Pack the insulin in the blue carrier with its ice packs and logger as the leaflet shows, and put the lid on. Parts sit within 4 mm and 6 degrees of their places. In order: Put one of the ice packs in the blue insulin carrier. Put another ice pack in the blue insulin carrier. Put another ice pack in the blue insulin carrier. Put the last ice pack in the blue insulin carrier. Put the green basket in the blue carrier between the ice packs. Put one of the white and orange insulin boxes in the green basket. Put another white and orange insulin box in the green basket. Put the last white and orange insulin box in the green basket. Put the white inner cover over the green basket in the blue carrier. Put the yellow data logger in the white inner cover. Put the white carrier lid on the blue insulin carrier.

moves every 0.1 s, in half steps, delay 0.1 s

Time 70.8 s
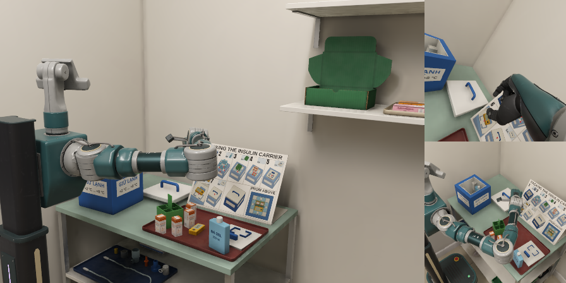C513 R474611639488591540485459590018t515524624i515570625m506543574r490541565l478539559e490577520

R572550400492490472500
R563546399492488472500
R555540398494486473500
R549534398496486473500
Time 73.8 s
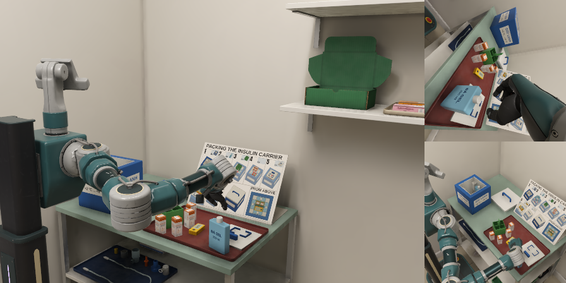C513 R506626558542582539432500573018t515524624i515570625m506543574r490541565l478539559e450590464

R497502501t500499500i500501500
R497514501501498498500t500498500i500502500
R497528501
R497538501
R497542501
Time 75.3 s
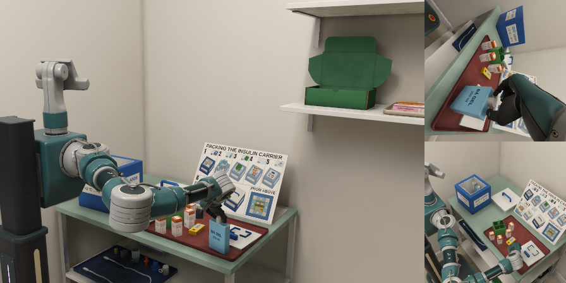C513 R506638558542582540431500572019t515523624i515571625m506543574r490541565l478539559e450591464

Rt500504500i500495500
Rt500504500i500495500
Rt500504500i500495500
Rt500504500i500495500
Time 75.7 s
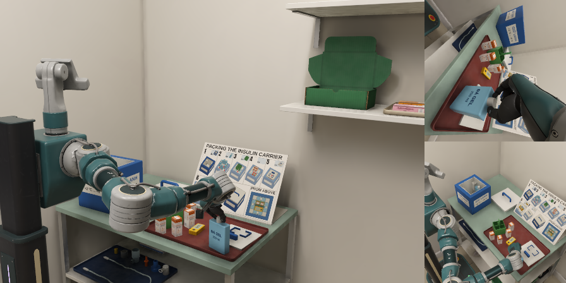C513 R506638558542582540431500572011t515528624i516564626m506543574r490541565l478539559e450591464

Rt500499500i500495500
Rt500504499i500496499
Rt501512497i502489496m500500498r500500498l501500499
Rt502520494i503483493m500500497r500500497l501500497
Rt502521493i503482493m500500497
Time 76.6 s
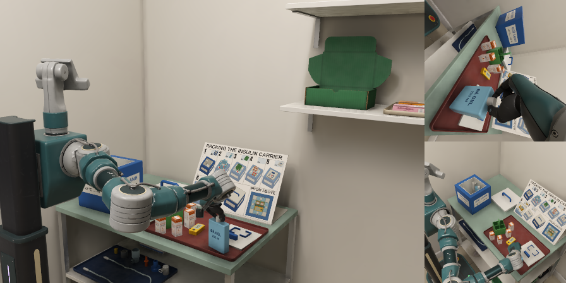C513 R505637558541582540430500572007t515531624i515561625m506544569r490541561l479540555e450590464

R463446530498486499500
R447438544499480497500m500500497r500501497l500501498
R437436551501474498500
R430436557500472500500m500500497l500501498
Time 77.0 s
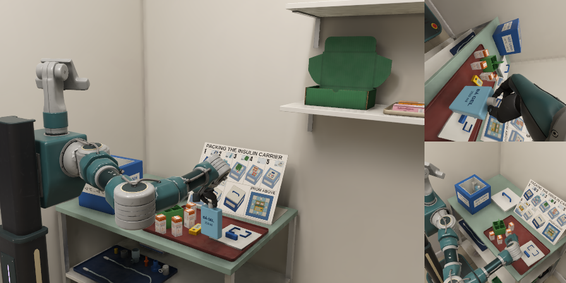C513 R497626565537581544422501563007t515531624i515561625m506544566r490541558l479541553e452589465

R430438559500472500500
R427442560498470499500m500501498r499501499
R427444560500470500500
R425448561500470500500
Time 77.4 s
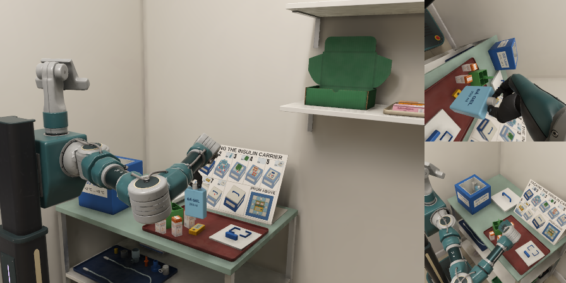C513 R482613578527582550411502545007t515531624i515561625m506545563r490542557l478542552e460587471

R424450563501470498500
R421452564501468498500
R421456564500468500500
R421460564500468500500
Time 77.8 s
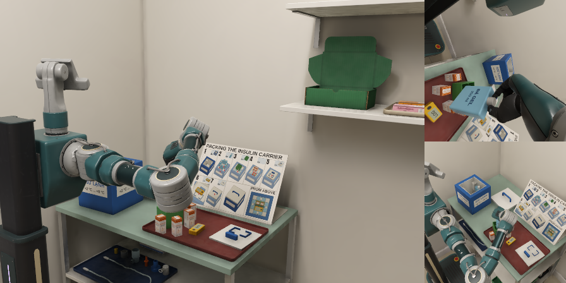C513 R466603591517582555403503525007t515531624i515561625m506545563r490542556l478542552e472585483

R419462566501468498500
R419466566501468498500
R417468565501466498500e542470603
R419470566502466501500e533468608
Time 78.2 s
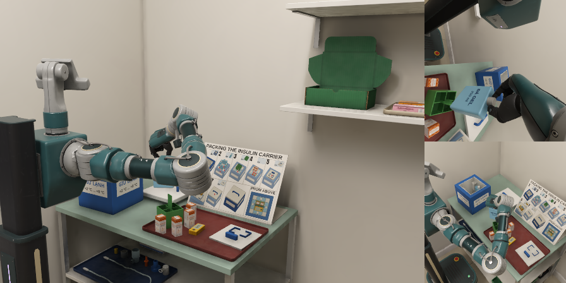C513 R450596605504582557400504501007t515531624i515561625m506545563r490542556l478542552e485581503

R418472568503468499500e526468612
R416474567501468498500e518468618
R416472567501466498500e508466621
R416474567502466501500e497470623
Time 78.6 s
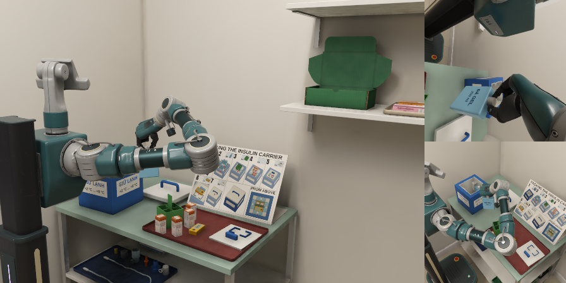C513 R432591619491582557403505478007t516531624i515561625m506545563r490542556l478542552e491573527

R416474567502466501500e488476623
R418474568503468499500e478478623
R418476568503468499500e468480622
R416480569503466499500e457482621
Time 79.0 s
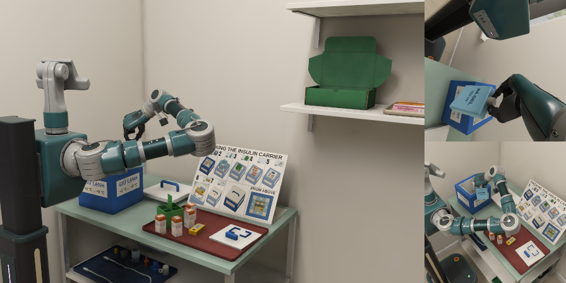C513 R415586634478582553411506455007t516531624i515561625m506545563r490542556l478542552e489567554

R414484568503466499500e447486619
R413490570503466499500t500519494r500501499l500500499e439490614
R416496569503468499500e430494609
R416498569503468499500e421498604
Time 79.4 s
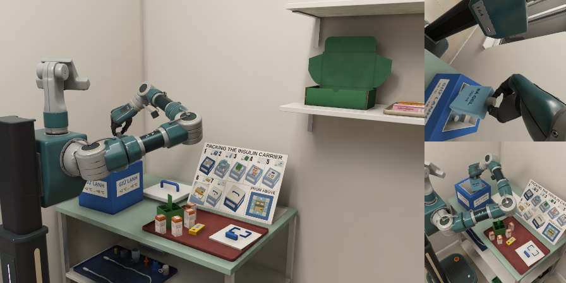C513 R398583648466581547425507434007t515531624i515561625m506545563r490542556l478542551e478564579

R418498568503468499500e413498597
R425500561503470499500e410498586
R432502553503474499500e415500571
R446506541503480499500e427504556
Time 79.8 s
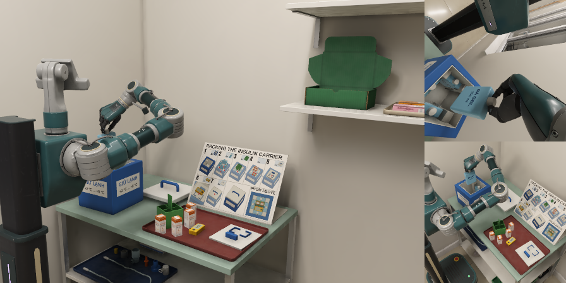C513 R383584661457581540440507420007t515531624i515561625m506545563r490543556l478542551e460563600

R458508532503484499500e441504539
R472510522500488500500e455504527
R480506515500492500500
R489504507
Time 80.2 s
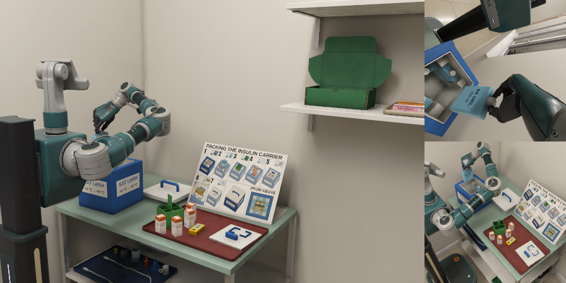C513 R373586669452581534451508413007t515531624i515561625m506545563r490543556l478542551e447564609

R492502504503498499500e491494503
Re496494499
hold
hold
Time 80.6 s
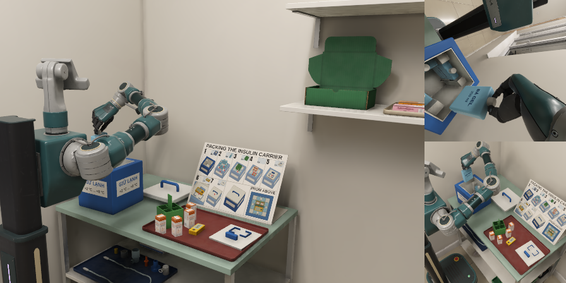C513 R372586670452581534453509412007t515531624i515561625m506545563r490543556l478542551e445563610

hold
hold
hold
hold
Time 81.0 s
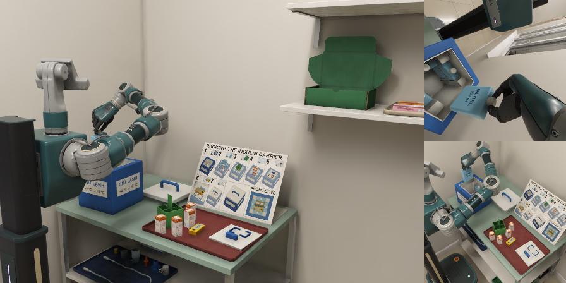C513 R372586670452581534453509412007t515531624i515561625m506545563r490543556l478542551e445563610

R497498495
R498498493
hold
hold
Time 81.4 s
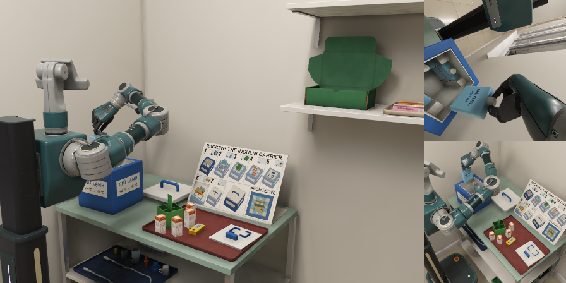C513 R372586669452581534453509412007t515531624i515561625m506545563r490543556l478542551e445563610

hold
R501502498
R501508496
R502520494
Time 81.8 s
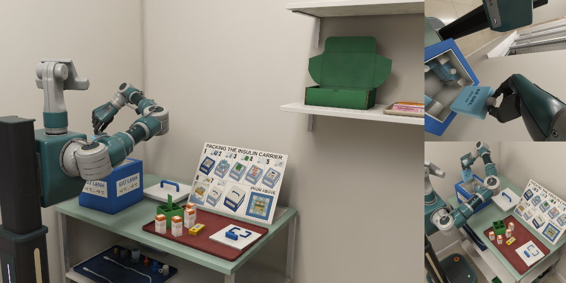C513 R372587669452581534453509412007t515531624i515561625m506545563r490543556l478542551e445563610

R501530496
R501542498e508520501
R498548499e508522501
R497546497e508524501
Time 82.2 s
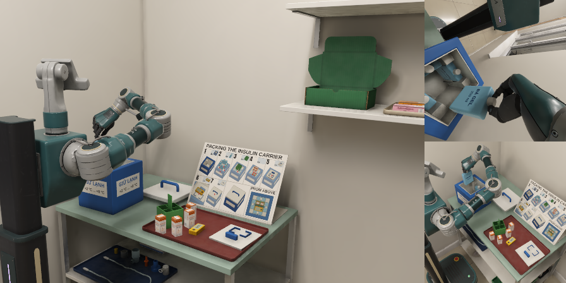C513 R373593669452581534453509412007t515531624i515561625m506545563r490543556l478542551e447566610

R497536497e506524502
R497522497500500500500e501514503
R497512497e499504502
R496504492
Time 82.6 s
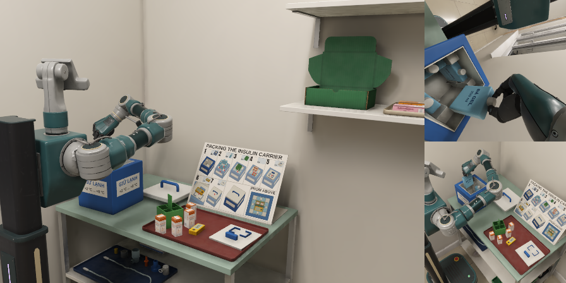C513 R372601669452581534453508412007t515531624i515561625m506545563r490543556l478542551e449571610

R495500490500500500500
R494500492
R497504497
R500508500497500501500
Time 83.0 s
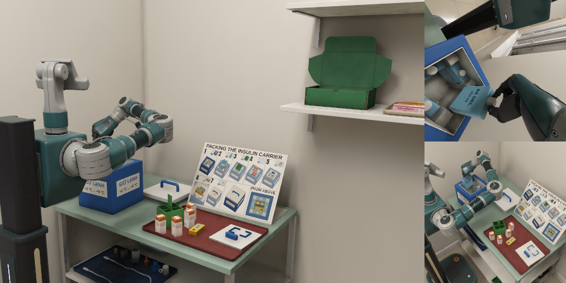C513 R372602668452581534453508412007t515531624i515561625m506545563r490543556l478542551e449571610

R501510503
R503514505495500503500
R503516505495500503500
R501510504
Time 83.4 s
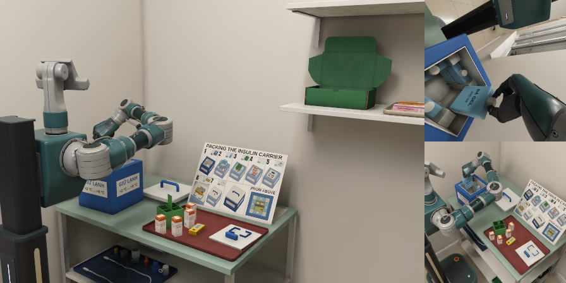C513 R372605669451581531452505412007t515531624i515561625m506545563r490543556l478542551e449573610

hold
R497498497500500500500
hold
hold
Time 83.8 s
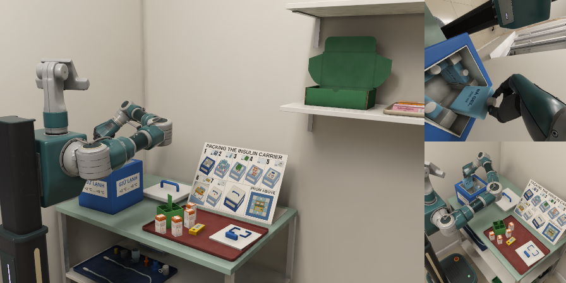C513 R372606669450581531452504412007t515531624i515561625m506545563r490543556l478542551e448574611

hold
R499510504496500501500
R499524508493500502500
R499538510493500502500
R498544506494500500500e489522507
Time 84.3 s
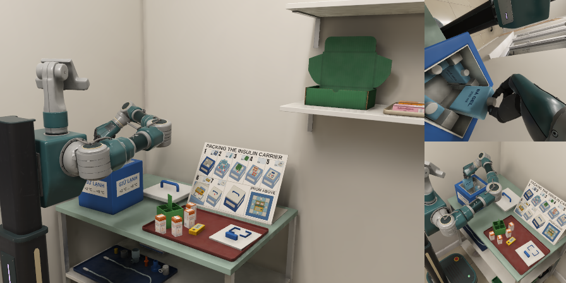C513 R372607669450582529452502412007t515531624i515561625m506545563r490543556l478542551e447576612

R497550501e495522503
R498556499e500530500
R499560497e502534501
R499558497e501534498
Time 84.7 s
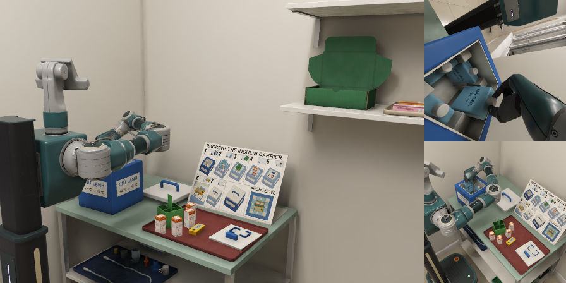C513 R372619671450582526452499412007t515531624i515561625m506545563r490543556l478542551e446582613

R499548497e501526498
R498536499e498518499
R499530497e498518499
R499522497e498516499
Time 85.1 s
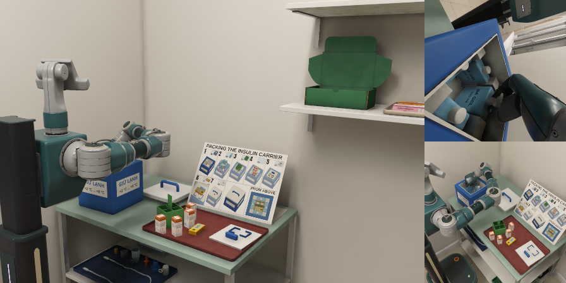C513 R372630671450582526452499412007t515531624i515561625m506545563r490543556l478542551e446587613

R499512497e497508501
Re497502501
hold
hold
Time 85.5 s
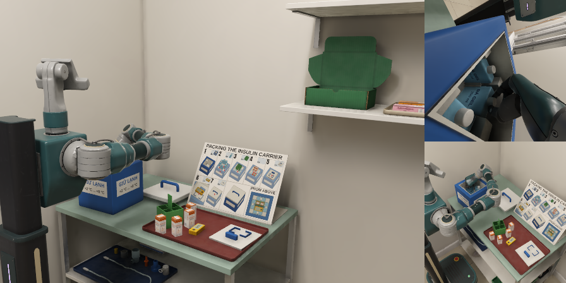C513 R372633671450582526452499412007t514531624i515561625m506545563r490543556l478542551e446589612

hold
R498500499t502515496i503485495
Rt501505499i501495499
Rt500499500i500501500
Ri499501500
Rt500498500i500502500
Rt500498500i500502500
R499500497t500494500i500506500m500500502r500499501l500499501
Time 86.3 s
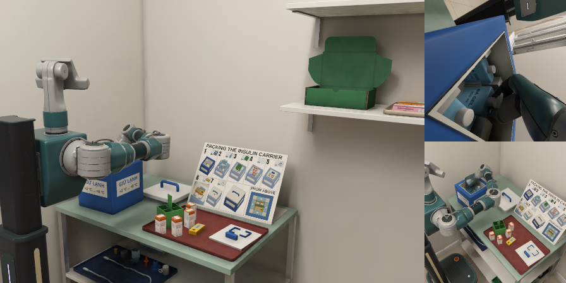C513 R372633671450582526452499412011t514528624i515564626m506545563r490543556l478542551e446589613

Rt500496500m500501504r500499502
Rm500499506r500498506l500499504
Rm500500506r500499505l501499503
R498496499m500498507l501499506
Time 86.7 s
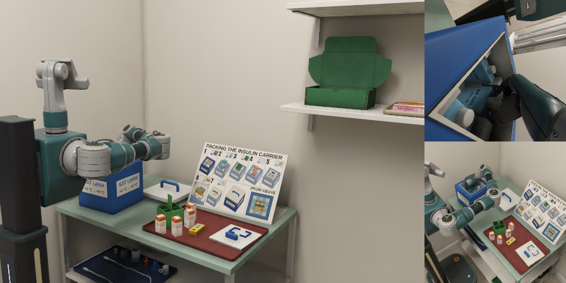C513 R372633671450582526452499412018t514524624i515570626m506545568r490541559l478540553e446589612

R499482497t501500500m500499504r500498503
R501462496m500499503r500499503l501499504
R509438491498502499500r500499503l500500502e512464496
R520422484497504497500l501500501e520454490
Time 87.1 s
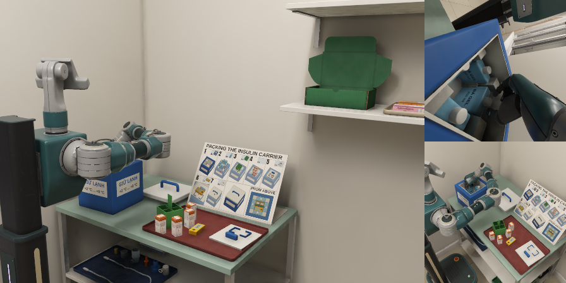C513 R373628671450582526452498412017t515524624i515570626m506543573r490539564l479539559e446587612

R537422470496508492500r500500502e537448479
R554432457495510490500r500501501e551454467
R571456446491512489500r500501501e564468454
R579476440489514488500e569478445
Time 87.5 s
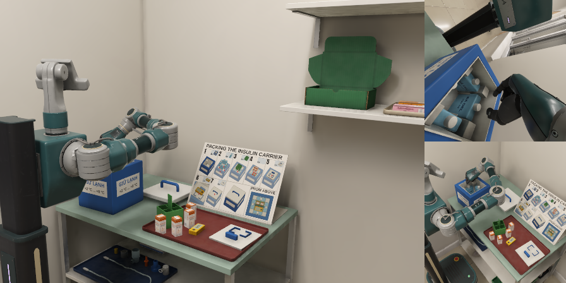C513 R382613664456586526447499415017t515524624i515570626m506543574r490540566l479539559e454577607

R584496437487514487500e566482442
R584504439487514487500
R582510439487514487500
R582514439485514487500e553496436
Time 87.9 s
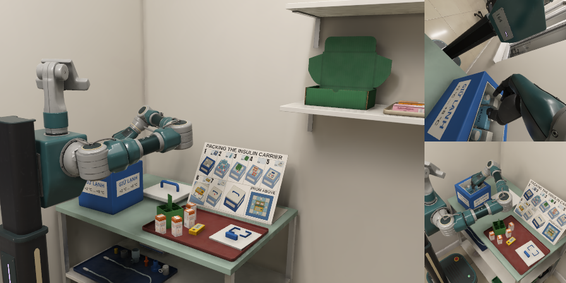C513 R400612651466591523438497422017t515524624i515570626m506543574r490540566l479539559e469573595

R582516439485514487500e547492436
R579518440487514487500e542494436
R579522440487514487500e542506432
R581524441485514489500e537508432
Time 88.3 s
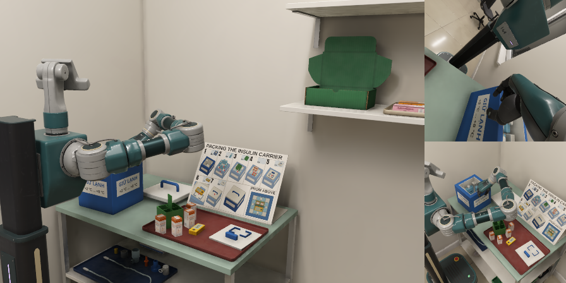C513 R418616638477596517430496429017t515524624i515570626m506543574r490540566l479539559e479572580

R580526443485514489500e533508433
R578524442485514489500e528506436
R578526442485514489500e523504436
R578526442484514490500e520510439
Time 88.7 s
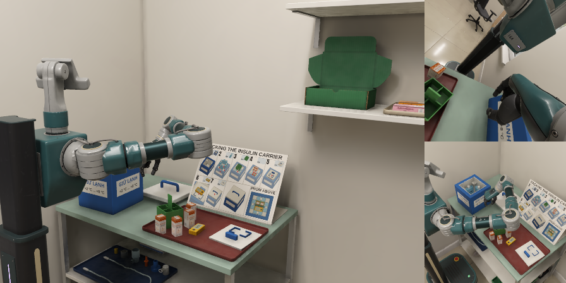C513 R436622625486599509422495437017t515524624i515570626m506543574r490540566l479539559e486574566

R575524447486512491500e517510442
R567524451488512492500e513508449
R553520461490510492500
R540514469491506495500
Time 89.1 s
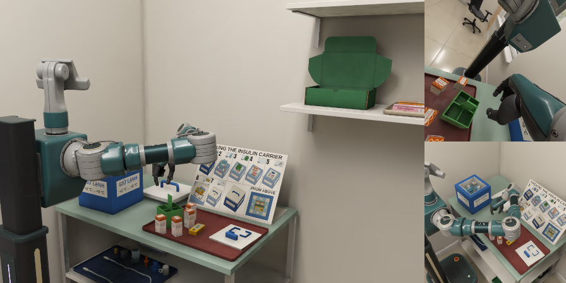C513 R452627614492600501417494445017t515524624i515570626m506543574r490540566l479539559e490575553

R525508481493504496500
R517504487
R509502492
R504502495498502499500
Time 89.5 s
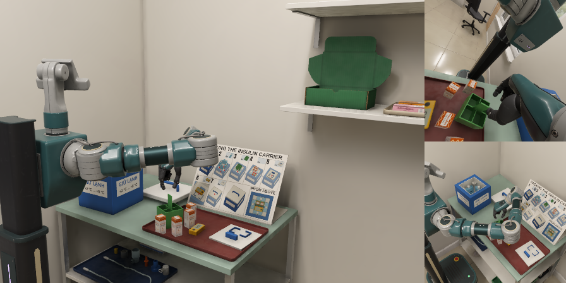C513 R457629610494600497415493448017t515524624i515570626m506543574r490540566l479539559e491576549

hold
hold
R498498499
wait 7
R496510501t500505500i500494500
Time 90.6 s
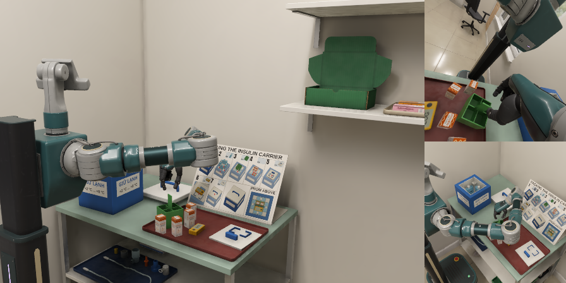C513 R458629610494600497415493448017t515524624i515570626m506543574r490540566l479539559e491577548

R493524502503498499500
R495534503i500493500
R496534501t500504500i500493500e501510504
R496532499t500504500i501493500e500504500
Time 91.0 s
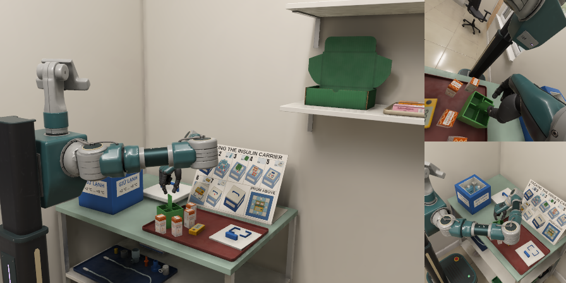C513 R458634610494600498415494448009t515529624i515563626m507543574r490540566l479539559e491578549

R496526499t500504500i501493500e500504500
R498514499t500504500i501493500e501508498
Rt500504500i501493499
Rt499504500
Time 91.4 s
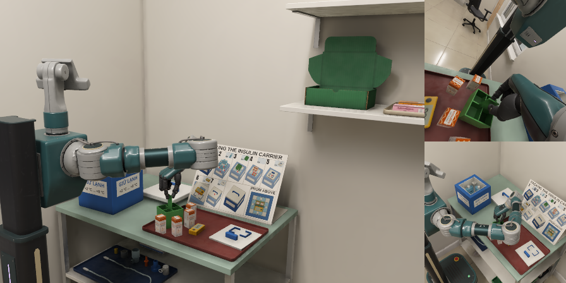C513 R458639610494600498415494448002t515533624i516556626m506543574r490540566l479539559e491579549

Rt499504500
Rt500501499
Rt501505498i501494498m500500499r500500498l500500499
Rt501505498i501492498m500500497r500500497l500500497
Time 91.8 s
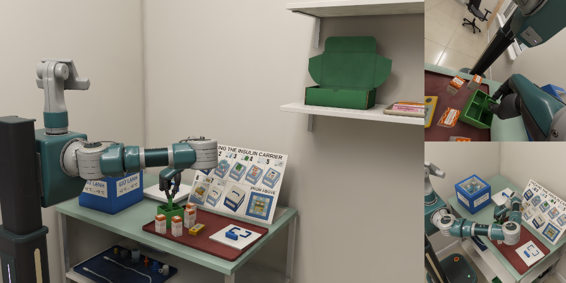C513 R458639610494600498415494448000t515536624i517552626m506543574r490540566l479539559e491580549

hold
R496496499t501506499m500500497r500500497
R496482499m500500497r500500497l501501498
R496464501t501507498i501495498m500500497l501501498
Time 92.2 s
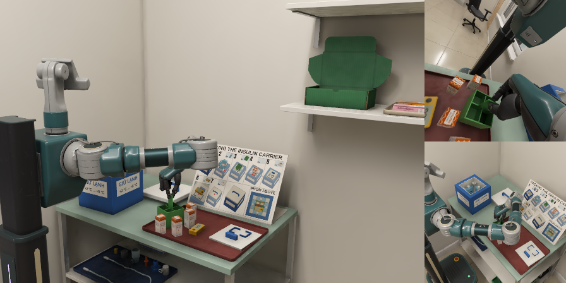C513 R458638610494600498415494448000t515535624i517550625m507543570r490540562l479539556e491580549

R492442504500502500500m500500497r500501497l500501498
R487422506500506500500
R477408513500510500500t501506498m500501498l500501498e495464509
R468400521498512499500e492458516
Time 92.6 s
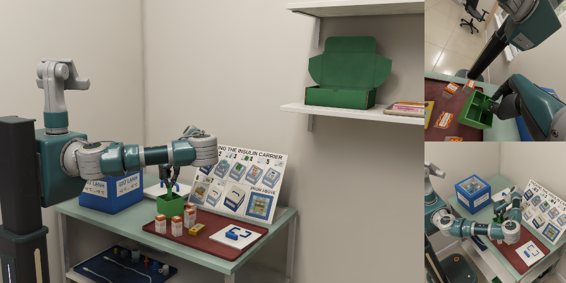C513 R457628611494600498414494449000t515536624i517551625m507543567r490541559l479540554e491576549

R456402532498518499500r500501499e489454521
R447408537500522500500
R437416542500526500500
R432424547500528500500
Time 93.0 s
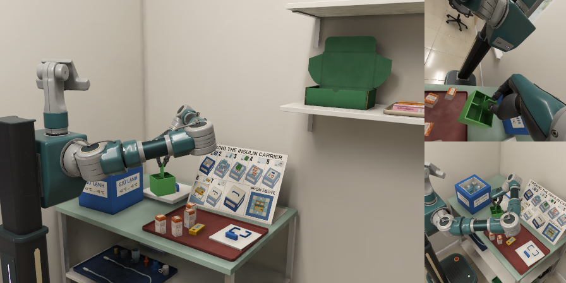C513 R447606618494600498408494462000t515536624i517551625m507544566r490542558l479541553e489567553

R426432551500530500500e482462536
R425436555502532501500e478458535
R423438554502534501500e475458536
R421442554500534500500
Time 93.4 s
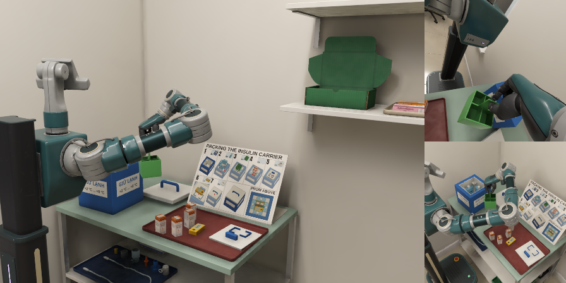C513 R432592629494600499402494483000t515536624i517551625m507544566r490542558l479541553e484559561

R418450557500534500500e475480544
R415462560503536499500
R411480563502538501500
R409492563502538501500e463468542
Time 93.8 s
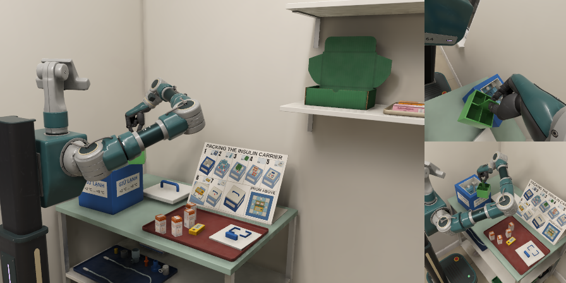C513 R416582642495600500401495509000t515536624i517551625m507544566r490542558l479541553e478552571

R409500564502538501500e456464542
R409500563503538499500e453464541
R418506557503534499500e451468540
R430510551502530501500e455472533
